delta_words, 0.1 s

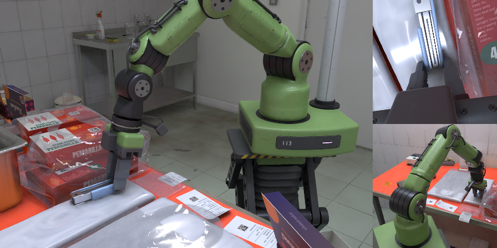R -164 409 709, -22 96 -17, -61 0 79, 28. Camera 459, 0 36 93, 100 1 0

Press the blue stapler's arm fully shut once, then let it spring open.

R right 0 tipaway 0 open 32
